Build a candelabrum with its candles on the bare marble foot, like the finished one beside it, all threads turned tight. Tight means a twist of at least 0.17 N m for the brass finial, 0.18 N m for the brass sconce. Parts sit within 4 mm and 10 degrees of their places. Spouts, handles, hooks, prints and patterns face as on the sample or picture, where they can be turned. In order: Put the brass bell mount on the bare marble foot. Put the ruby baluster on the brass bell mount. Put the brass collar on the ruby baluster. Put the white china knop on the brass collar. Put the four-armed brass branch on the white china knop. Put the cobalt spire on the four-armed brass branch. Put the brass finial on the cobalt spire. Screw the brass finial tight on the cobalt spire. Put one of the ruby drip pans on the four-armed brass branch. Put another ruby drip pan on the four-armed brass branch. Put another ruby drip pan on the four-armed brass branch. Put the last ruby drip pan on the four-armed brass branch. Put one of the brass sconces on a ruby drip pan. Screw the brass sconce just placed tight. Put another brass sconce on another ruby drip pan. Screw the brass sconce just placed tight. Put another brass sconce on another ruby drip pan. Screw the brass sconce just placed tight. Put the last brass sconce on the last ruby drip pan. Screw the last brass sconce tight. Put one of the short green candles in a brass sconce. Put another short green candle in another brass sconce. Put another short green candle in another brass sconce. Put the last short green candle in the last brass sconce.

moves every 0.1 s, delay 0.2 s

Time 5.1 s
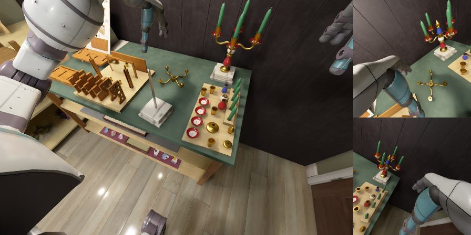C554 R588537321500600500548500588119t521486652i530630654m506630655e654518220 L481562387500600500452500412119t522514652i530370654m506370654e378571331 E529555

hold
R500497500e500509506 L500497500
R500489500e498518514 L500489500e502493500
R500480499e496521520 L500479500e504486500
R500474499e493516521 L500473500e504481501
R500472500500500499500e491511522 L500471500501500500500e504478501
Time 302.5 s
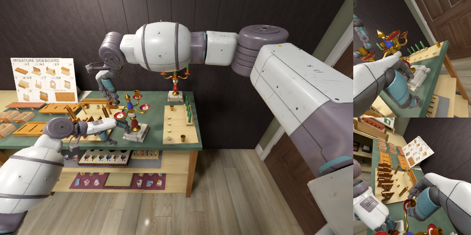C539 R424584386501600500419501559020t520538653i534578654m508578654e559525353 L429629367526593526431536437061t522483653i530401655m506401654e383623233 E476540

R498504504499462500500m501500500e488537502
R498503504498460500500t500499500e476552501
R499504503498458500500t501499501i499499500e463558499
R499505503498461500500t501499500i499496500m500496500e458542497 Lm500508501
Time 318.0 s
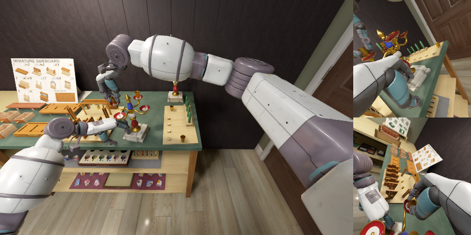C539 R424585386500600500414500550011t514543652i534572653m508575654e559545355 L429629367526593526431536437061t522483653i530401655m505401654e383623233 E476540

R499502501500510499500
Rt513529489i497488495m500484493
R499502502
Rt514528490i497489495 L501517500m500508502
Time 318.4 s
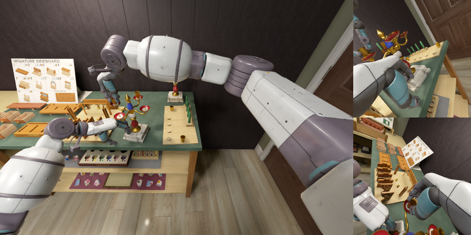C539 R424585386500600500425500566010t513543652i534572654m508575654e558543355 L429630367525593526431536437061t522483653i530401655m506401654e383623233 E476540

Rt515528490
Rt507515496i499494498m500492497
R499502501499501500500t499500500i500499500m500499500
Rt499500500i500500501m500501500
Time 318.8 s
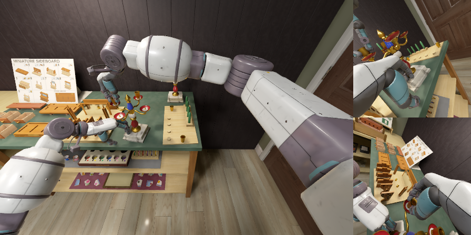C539 R424585386500600500425500566011t514543652i534573654m508575654e558543355 L429630367526593526431536437061t522483653i530401655m506401655e383623233 E476540

R500502502t500499500i500501500 L501517500
R500502502500495500500 Lm501508501
R500502503500487500500t501499499i500501499m500500499
R500503503500481500500t510513498i498493499m501494498 Lm501508500
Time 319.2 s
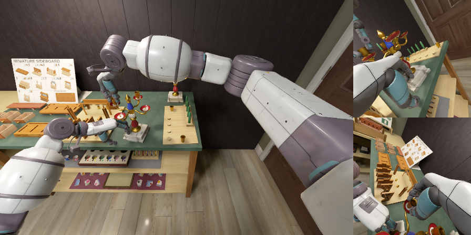C539 R424585386500600500425500566014t512541652i534574655m508578655e558543355 L429630367526593526431537437061t522483653i530401655m506401655e383623233 E476540

R500502503499478500500t511526492i497487496m500488495
R499502502499482500500t510535487i496481494m499483493
Ri496480492m499485493
Rt506531488i496481493m500487494 L501516500
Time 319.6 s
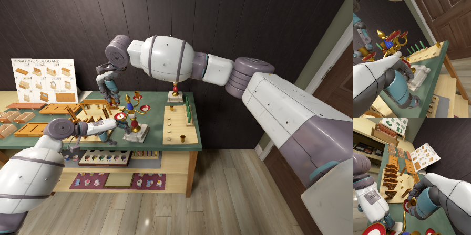C539 R425585386500600500412500548013t517542652i534575655m509576654e560545354 L428630367526593526431537437061t522483653i530401655m506401654e383623233 E476540

R499502502500500500500t505532487
hold
Rt505531487m499488494
R499503503500506500500t504530488i497482493 Lm500508501
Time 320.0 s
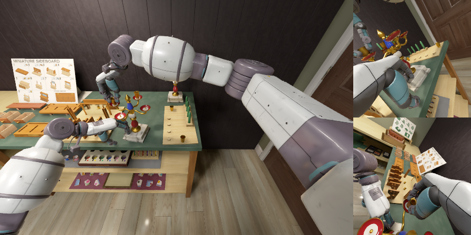C539 R425585386500600500409500540012t517543652i534575655m509575654e560546354 L429630367526593526431536437061t522483653i530401655m506401654e383623233 E476540

R498503503500512500500e498492501
R498503503500515499500
R498503503499515499500
R499502503499516500500t505529489i496484494m500488495
